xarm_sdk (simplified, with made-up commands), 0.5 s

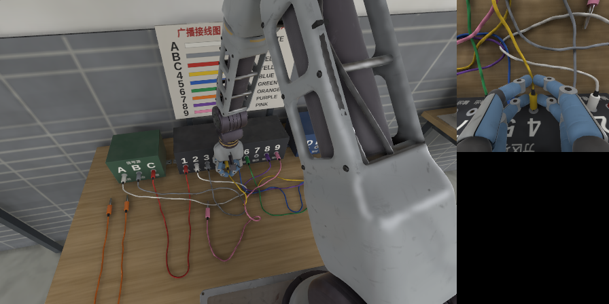R 714 98 48, 8 0 -100, -1 100 0, 0, tips 18 -8 148, 18 8 148, -18 13 146, -18 -12 146. Base. Head -10 47. Camera 251 176 637, 67 -12 -73, -17 -99 0
arm.set_servo_cartesian([713.7, 97.8, 47.9, 179.8, 4.8, -179.5])
arm.set_gripper_position(0)
arm.move_thumb(18.5, -7.9, 148.0)
arm.move_index(18.4, 8.0, 147.8)
arm.move_middle(-18.4, 12.8, 146.3)
arm.move_ring(-18.4, -11.9, 146.3)
base.move(0.0, 0.0, 0.0)
head.move(-9.8, 46.8)

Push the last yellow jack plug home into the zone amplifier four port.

arm.set_servo_cartesian([717.1, 98.0, 48.4, 179.8, 4.9, -179.5])
arm.move_thumb(18.5, 27.1, 124.0)
arm.move_index(18.4, -36.0, 112.8)
arm.move_middle(-18.4, -28.6, 117.0)
arm.move_ring(-18.4, 30.1, 116.3)
base.move(0.0, 0.1, 0.0)
